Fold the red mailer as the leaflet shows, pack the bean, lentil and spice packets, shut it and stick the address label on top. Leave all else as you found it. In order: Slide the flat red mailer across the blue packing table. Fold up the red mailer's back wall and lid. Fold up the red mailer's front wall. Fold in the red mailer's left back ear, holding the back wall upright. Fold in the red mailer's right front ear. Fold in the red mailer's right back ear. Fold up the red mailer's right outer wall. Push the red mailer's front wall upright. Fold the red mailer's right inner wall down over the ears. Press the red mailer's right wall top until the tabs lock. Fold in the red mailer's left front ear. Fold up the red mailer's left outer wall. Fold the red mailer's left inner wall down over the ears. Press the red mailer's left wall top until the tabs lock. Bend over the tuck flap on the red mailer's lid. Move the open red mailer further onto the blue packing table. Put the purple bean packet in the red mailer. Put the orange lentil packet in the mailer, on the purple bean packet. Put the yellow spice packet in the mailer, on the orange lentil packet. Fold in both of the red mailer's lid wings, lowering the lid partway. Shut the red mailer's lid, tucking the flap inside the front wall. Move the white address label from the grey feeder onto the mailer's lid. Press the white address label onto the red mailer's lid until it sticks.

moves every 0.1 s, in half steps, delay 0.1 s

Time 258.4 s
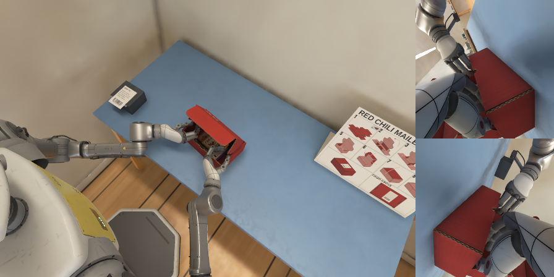C563 R525733347570522568431499572023t516533633i524572635m507573635r489575631e499725210 L490733382569522569429501570020t516464633i524429634m506428635r489424631e354727349

R465474444t499494501i501503501m500502501 L442474465t499505501i500497501m500498501
R501470447 L445470499t499507501m500498501
R535464450 L450464534i500498500e453472529
R549460453i500501500 L452460551e455464542
R547458459500502502500 L457462548498498502500e457460548
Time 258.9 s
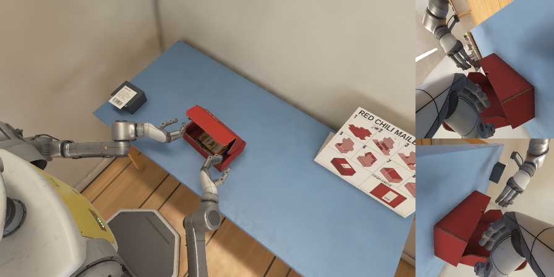C563 R527725333570522568431499572031t515527634i525575636m507574635r489575631e504718196 L475725385569522569429501570031t515473634i525425635m506426636r489424631e339721352

R534454483501508513500 L472474537488496508500e478462555
R525452509501514525500 L490488529478494516500e502466560
R522452521500518529500 L501494527475494521500e515468564
R522452523500518529500 L501494527473494521500
R520452521500518531500 L499494526473494521500
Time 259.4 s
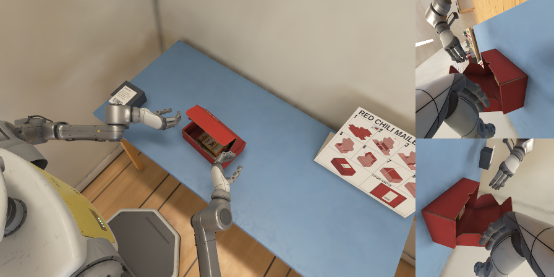C563 R535713334572536559442485580032t515527634i525575636m507575635r489575631e514713200 L472722393561544566425504566032t515473634i525425635m506426636r489424631e338711368

R519450518500518531500 L499492524473494521500
R519452518500518529500 L499492524473494521500
R518452520500518529500 L501494525473494521500
R520452521500518531500 L501494527473494523500
R523452519500518531500 L501494527471494523500
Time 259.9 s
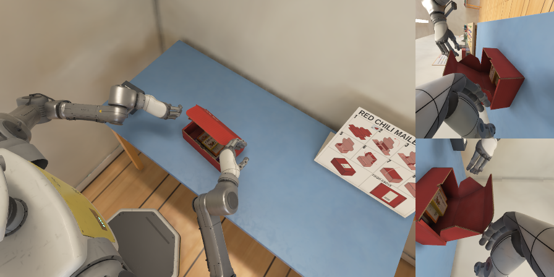C563 R541701339567557547462472588032t515527634i525575636m507575635r489575631e522711215 L471722400546570555421505561032t515473634i525425635m506426636r489424631e344698385

R523452519500518531500 L501494525471494521500
R523452519500518529500 L501494527473494521500
R521452519500518529500 L501494527473494521500
R523452519500518531500 L501494527473494521500e536460534
R523452519500518531500 L501496527473494521500
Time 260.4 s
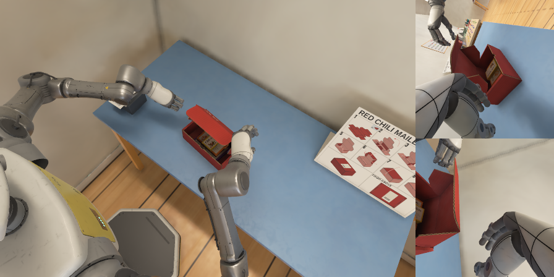C563 R547690345555575536487465593032t515527634i525575636m507575635r489575631e530706231 L471722407528589536416504555032t515473634i525425635m506426636r489424631e351685396

R519456516499516526500 L501494525476494519500
R511472508499508514500 L501494513485496511500
R504488501501502504500 L500496502
hold
hold
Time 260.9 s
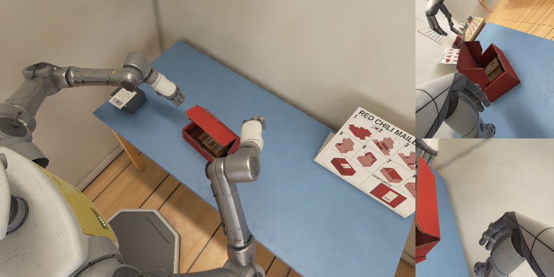C563 R549684347547582532498465594032t515527634i525575636m507575635r489575631e533703238 L471722410519595526415503552032t515473634i525425635m506426636r489424631e355680400

hold
hold
hold
R498500498 L501498496
hold
